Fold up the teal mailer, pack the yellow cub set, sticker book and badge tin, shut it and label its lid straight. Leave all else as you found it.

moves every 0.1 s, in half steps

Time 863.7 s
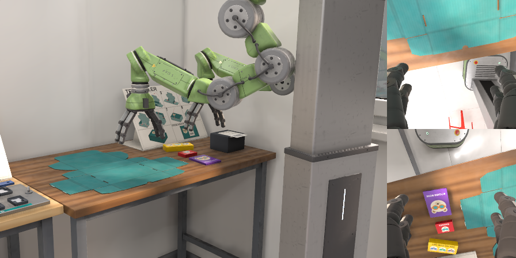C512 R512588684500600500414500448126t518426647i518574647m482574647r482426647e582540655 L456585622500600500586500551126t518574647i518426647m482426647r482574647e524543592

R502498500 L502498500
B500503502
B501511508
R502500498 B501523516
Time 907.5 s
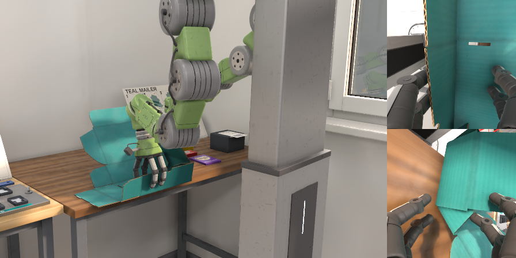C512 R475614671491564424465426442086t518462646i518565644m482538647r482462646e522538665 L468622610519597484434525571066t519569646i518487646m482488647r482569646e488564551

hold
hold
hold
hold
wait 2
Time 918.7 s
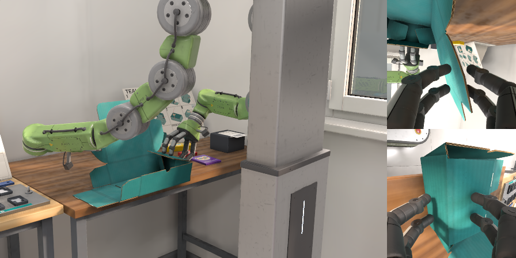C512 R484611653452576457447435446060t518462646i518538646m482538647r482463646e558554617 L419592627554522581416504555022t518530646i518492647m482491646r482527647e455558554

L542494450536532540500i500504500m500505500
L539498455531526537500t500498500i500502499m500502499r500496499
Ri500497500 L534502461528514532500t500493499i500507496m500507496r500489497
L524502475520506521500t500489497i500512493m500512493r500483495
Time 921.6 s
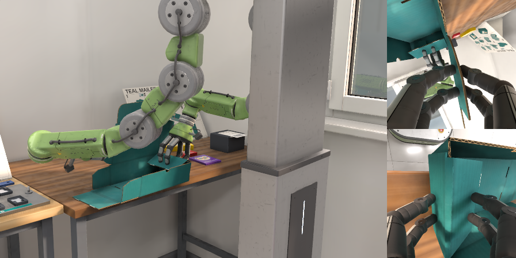C512 R480616650465589470443455431052t518469647i518538647m482534647r482469647e558555616 L429593616559519578431461561001t518516643i518500644m482507640r482521646e464562549

R504512501509502492500i500493499m500494498r500504499
R504514501507500495500m500496499
R505514503505500495500
R505514503505500495500
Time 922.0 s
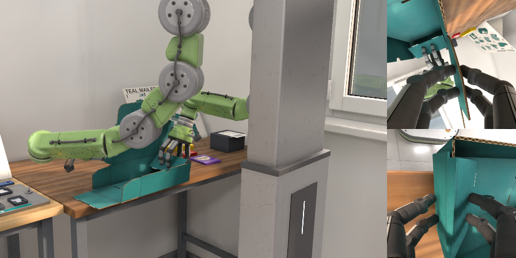C512 R481618651469592476441461429047t518470646i518533646m482530645r482472645e558555616 L429593616559519578431461561001t518516643i518500644m482507640r482521646e464562549

hold
R504508501
R502500500500500500500 L502500500500500500500
hold
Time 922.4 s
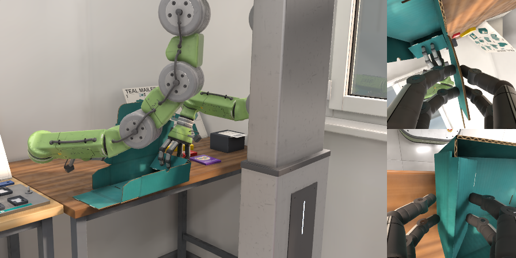C512 R481618651470593477441463429047t518470646i518533646m482530645r482473645e558555616 L429593616559519578431462561001t518516643i518500644m482507640r482521646e464562549

hold
R502502502 Li500510495
hold
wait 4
R506508501502502498500 L500498502500500502500t500493498i500518489m500510494r500477491
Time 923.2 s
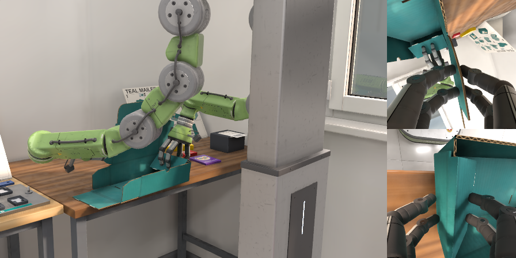C512 R481618651470593477441463429047t518470646i518533646m482530645r482472645e558555616 L429593616559519578431462561001t518517643i518500644m482507640r482521646e464562549

R509514503503502495500 L500496502501500504500t500489495i500524484m500515489r500471487
R509516503505502495500 Lt500489495m500516489
R509514503507502495500 L502498502i500525483r500471486
R508514501505500495500
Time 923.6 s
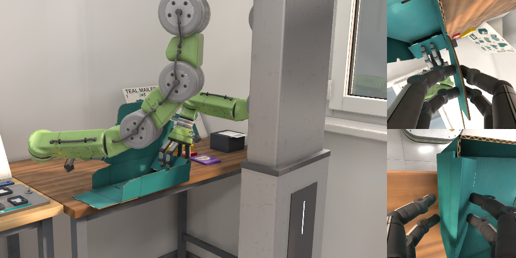C512 R481619652472594480439466428048t518470646i518534645m482531645r482473645e558555616 L429593616559519578431461561000t519515643i518501644m482507640r482520645e465562549

Li500524484
hold
Lr500471487
Lt500490496
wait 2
L502496502
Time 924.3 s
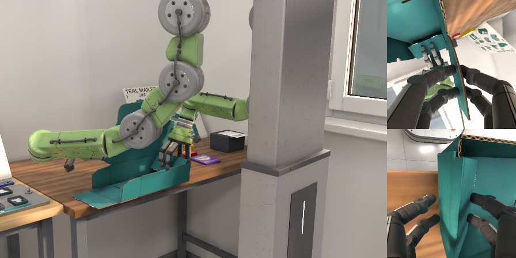C512 R481620652472594480439466428049t518470646i518535645m482531645r482473645e558555616 L429593616559519578431461561000t519515643i518501644m482507640r482520645e465562549

hold
hold
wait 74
R504508497502504498500
R501508496500506498500
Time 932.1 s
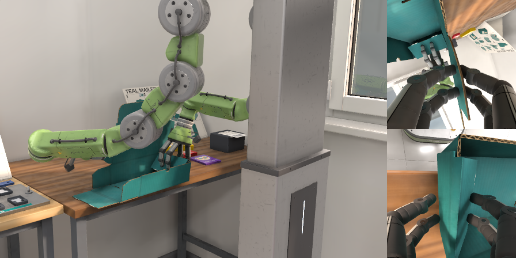C512 R481620652472594480438466429048t518470646i518534645m482531645r482473645e558555616 L429593616559519578431461561000t519515643i518501644m482507640r482520645e465562549

R502508498500506498500
R504508501
R507510503505502495500
R507512503508500490500 Lr501471487
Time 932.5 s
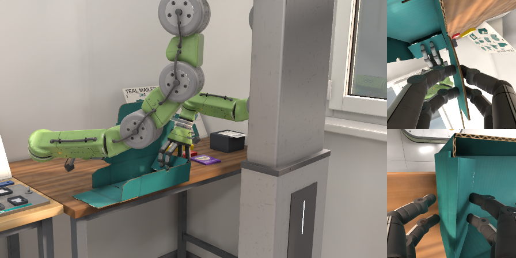C512 R481620652472594481437467430048t518470646i518534646m482531645r482473645e559555616 L429592616559519578431461561000t519515643i518501644m482507640r482520645e465562549

R507514503510502490500 Lr501471487
R509518505512502488500 Lm501516488
R509520506512502488500 L500498500
R509520506510502488500
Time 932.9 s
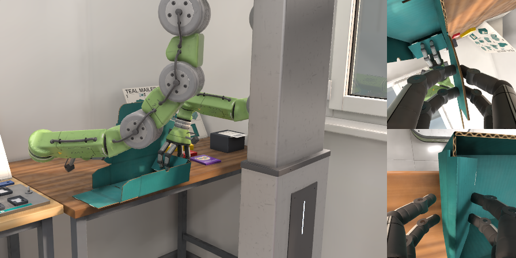C512 R481621652477597488435475428050t518470646i518536645m482534645r482473645e558555616 L429593616559519578431461561000t519515643i518501644m482507640r482520645e465562549

R511522506508502488500
R513522506508502488500
R513522506
R513524506
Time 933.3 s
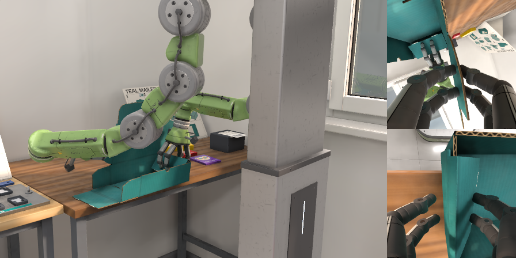C512 R482621653480598491434480428053t518470646i518538645m482536645r482473645e558555616 L429593616559519578431461561000t519515643i518501644m482507640r482520645e465562549

R511522504505502491500
R509522503506502491500
R509520503
hold
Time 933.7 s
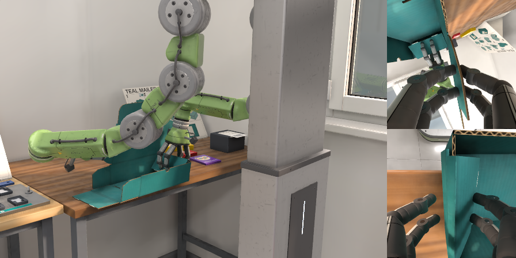C512 R482621653481598492433482428053t518470646i518539645m482536645r482473645e558555616 L429593616559519578431461561000t519515643i518501644m482507640r482520645e465562549

R511516504
hold
R511514502
hold
R509512505
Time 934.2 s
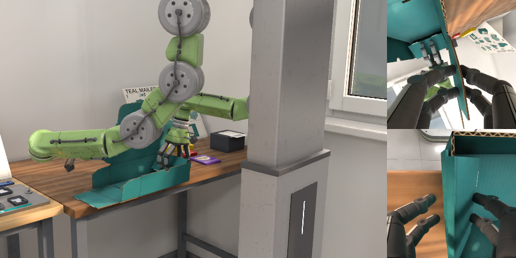C512 R482621653482598493433482428053t518470646i518538645m482536645r482473645e558555616 L429593616559519578431461561000t519515643i518501644m482507640r482520645e465562549

Lm501517488
R511512502 Li501523485m501517488r501471487
R511512502 Li501523484
Li501523484m501517488
Lm501517488r501471487
Lm501517488r501471487
Li501523485m501517488r501471487
Li501523485m501517488r501471487
Li501523485m501517488r501471487
Lm501517488r501471487
Li501523484r501471486
Li501523484r501471486
L500496498500500502500i501523484r501471486
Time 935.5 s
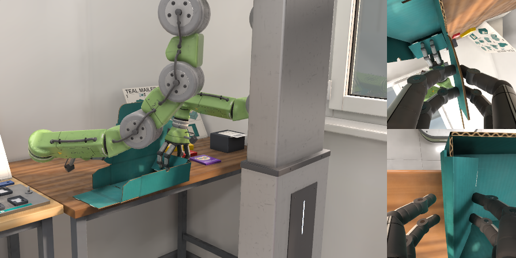C512 R482621653482598493433483428052t518470646i518538646m482536645r482473645e558555616 L429593616559519578431461561000t519515643i518501644m482507640r482520646e465562549

Lm501517488r501471487
Li501523484r501471486
Li501523484r501471486
Li501523484m501517487r501471486
Li501523484m501517487r501471486
Li501523484m501517487r501471486
Li501523484m501517487r501471486
Li501523484m501517487r501471486
Li501523484m501517487r501471486
Li501523484m501517487r501471486
Li501523484m501517487r501471486
Li501523484m501517487r501471486
Li501523484m501517487r501471486
Li501523484m501517487r501471486
Li501523484m501517487r501471486
Li501523484m501517487r501471486
Li501523484m501517487r501471486
Li501523484m501517487r501471486
Li501523484m501517487r501471486
Li501523484m501517487r501471486
Li501523484m501517487r501471486
Li501523484m501517487r501471486
Li501523484m501517487r501471486
Li501523484m501517487r501471486
Li501523484m501517487r501471486
Li501523484m501517487r501471486
Li501523484m501517487r501471486
Li501523484m501517487r501471486
Li501523484m501517487r501471486
Li501523484m501517487r501471486
Li501523484m501517487r501471486
Li501523484m501517487r501471486
Li501523484m501517487r501471486
Li501523484m501517487r501471486
Li501523484m501517487r501471486
Lt499492496i501522486m501516488r501473489
Lt499505502i501504498m501498501r501488497
Lt500537506i501463509m501455513r501526505
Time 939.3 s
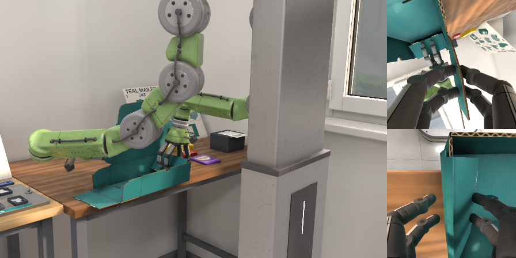C512 R482621653482598493433483428052t518470646i518538646m482536645r482473645e558555616 L429593616559519578431461562000t518515643i518500644m482507640r482520646e465562549

Lt500570495i500417497m500419506r500556498
Lt501575484i500411489m500402489r500573487
Rt500504500i500493500m500492500r500505500 Li500432481m500425478r500554485
Lt500522487i500466483m500459480r500534483
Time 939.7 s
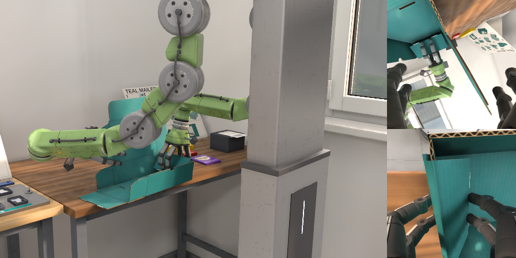C512 R482622653483598493433484428045t518470646i518531646m482531645r482473645e558555616 L429592616559520578432461561126t519590635i518415641m482415641r482585641e465562549

Lt500511492i500482487m500483487r500518488
Ri500494499m500493499r500504499 Lr500510492
Lm500497497
Lt500502497
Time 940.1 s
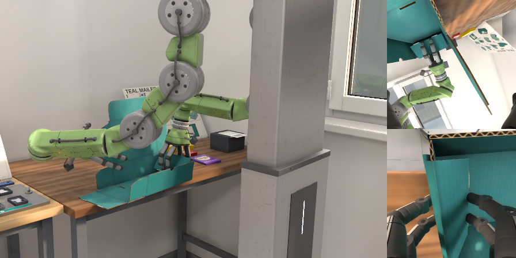C512 R482622653484598494433484428043t518471646i518530646m482530646r482474646e558555616 L429592616559519578432461561126t519601628i518399630m482400630r482601630e465562549

Rt500504499i500493499m500492499r500505499 Lt500500499
Rt500503499i500495499m500494499r500504499 L499500494
R504502497496500501500t500501500i500499500m500498500r500501500 L485504472
R502498498495500505500t500499500i500501500m500501500r500499500 L474508454496500501500
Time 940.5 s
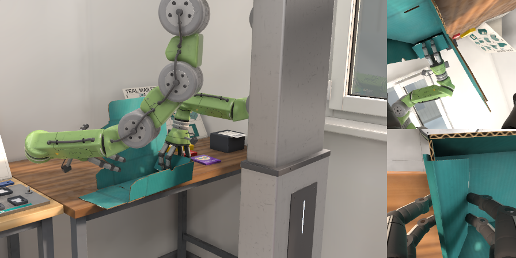C512 R482621653483598492433482428043t518471646i518531646m482530646r482473646e558555616 L426593612559520578432461561126t519601627i518398628m482398629r482602629e463562549

R499498496493498507500t500498500i500502500m500502500r500499500 L481518449484500499500
R497496494493498507500t500498500i500502500m500502500r500498500 L496528456473498499500
R497494494491500508500t500498500i500502500m500502500 L515536469465496498500
R499494496491500508500r500499500 L523534480463498498500
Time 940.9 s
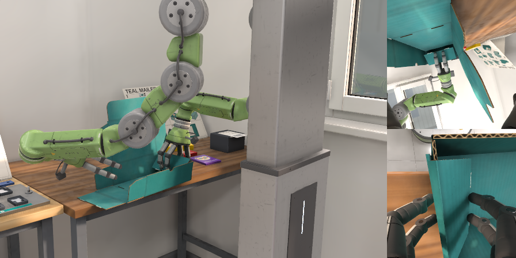C512 R481621652478597487434476429049t518468646i518533646m482533646r482470646e558555616 L425599605558532575430472566126t519601627i518398628m482398629r482602629e464561546

R500494498493500507500i500501500m500501500 L526536485461498497500
R500494498493498507500 L526536485461496499500
R497494496493498507500 L526536485461496499500
R497496496493500507500i500499500 L522532488465498498500
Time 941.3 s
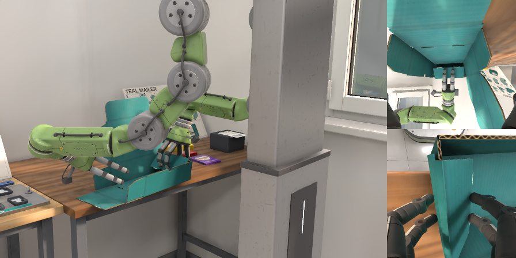C512 R480620651473594481437468430052t518467646i518535646m482534646r482469646e558555616 L431608601557553563428495569126t519601627i518398628m482398629r482602629e470563546

Rm500499500r500502500 L515518493480500500500
Rt500501500 L508506497
Ri500498500
Rr500502499 L500500498500500500500
R502498500t500502500m500498500 L506500499500498500500
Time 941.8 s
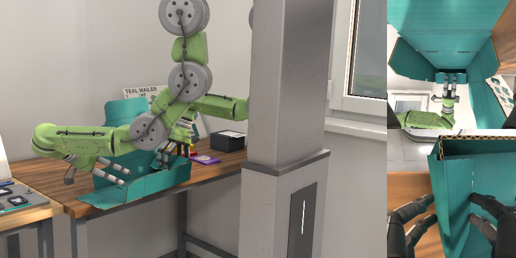C512 R480620651472594480437466430052t518467646i518535646m482534646r482469646e558555616 L432610600557556560428500569126t519601627i518398628m482398629r482602629e471563547

Ri500497499r500503499 L522506500500494500500
Rt500502499 L535514504500490500500
L539520511
Rm500498499 L532522521
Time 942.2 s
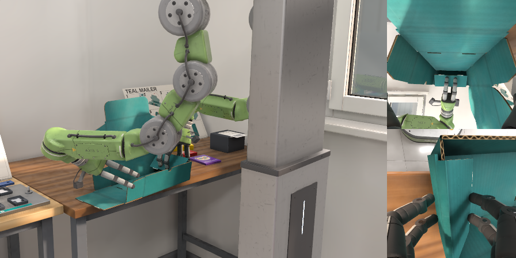C512 R480619651472594480437466430050t518468646i518534646m482534646r482470646e558555616 L438613601554556563424500565126t519601627i518398628m482398629r482602629e478565545

L527524528
L523524526
Rm500498500 L515514516
hold
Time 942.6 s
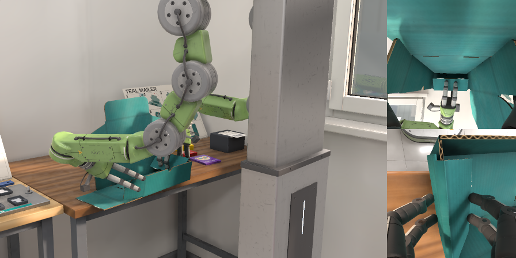C512 R480619651472594480437466430050t518468646i518533646m482533645r482470646e558555616 L441617606554556563424500565126t518601627i518397628m482398629r482602629e480567546

Rt500502500
Ri500499500m500499500r500503500
Lm500504502r500496502
Rt500502500 L509506505m500510506r500490506
L512510508m500513508r500487508
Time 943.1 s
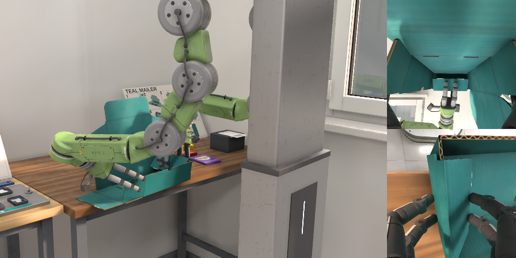C512 R480619651472594481437466430050t518467646i518533646m482532646r482470646e558555616 L442617607553557563424499565126t518601627i518397628m482402631r482597632e481567546

Ri500499500 L514510510m500512508r500489507
Ri500499501m500500501 L514510510t500496503i500507505m500503502r500497502
Rt500503500r500504499 L514512510t500495504i500508506
L514510510500500498500t500492506i500510508m500502501r500497502
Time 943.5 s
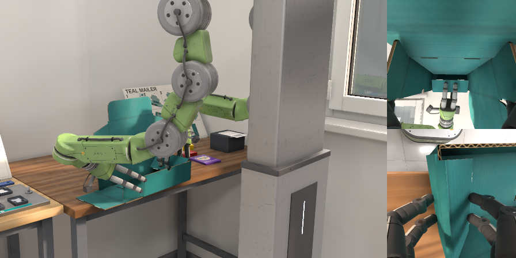C512 R480619651472594481437467430050t518467646i518534646m482533646r482469646e558555616 L443618608553557563424499565126t518600628i518401631m482409636r482591636e482567546

Ri500499500r500505499 Lt500492506i500507505m500504502r500496502
Rm500500499 L511508504i500504502m500506503r500493503
Lm500507503r500491504
Rt500504500 Lt500499501i500499499m500507504r500491505
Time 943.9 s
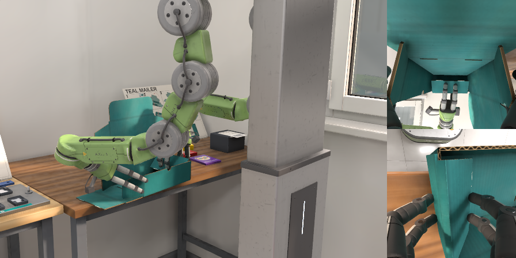C512 R481620651472594480437467430050t518467647i518533646m482533646r482469646e558555616 L444619609553556563424499565126t518592633i518407635m482412637r482588637e482568546

Rr500506499
Rt500504499 Lt500501500
Ri500500499 Li500501501
hold
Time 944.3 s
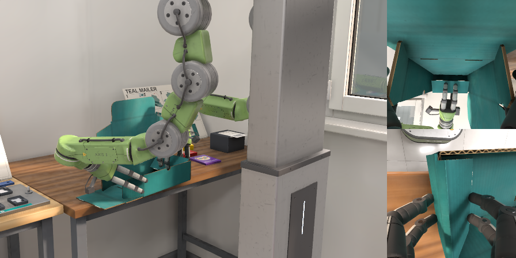C512 R481620651472594481437467430050t518467647i518534646m482533645r482469646e558555616 L444619609554556563424500565126t518593633i518406634m482413638r482586638e482567546

R500498498500498500500t500502500i500500501m500498501r500501500
R502498502500492500500t500501500i500500501m500496501r500500501
R503498506498490500500m500501501 Lm500505503
R505500505500492500500t500510498i500486497m500489498r500515497 Lm500504502
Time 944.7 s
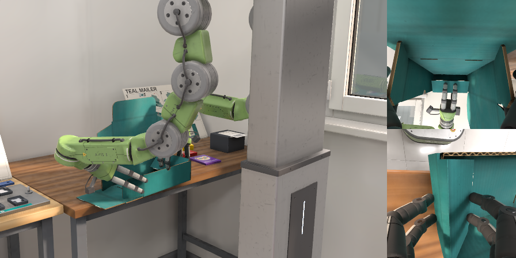C512 R481619652473594479440466428051t518467647i518535647m482532646r482468647e557555616 L444619609554556563424500565126t518594633i518406635m482415639r482585639e482567546

R505502505t500519495i500474493m500476493r500527492
R505502503t500523492i500466488m500468488r500534487
R505502503i500476491m500476491
R502504502t500518494i500482494m500481493r500528489 Lr500496502
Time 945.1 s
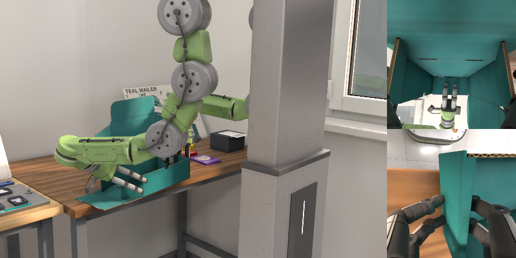C512 R482620653473594479441467427007t518485641i518509639m482509639r482486642e557555617 L444620609554556563424500565126t518594633i518406635m482414638r482585639e482567546

R502506500500500500500t500513497i500490498m500487497
R502506502504500497500m500487496
R502506502509500494500t500512496i500488496m500486495
R502506502511502492500m500485493
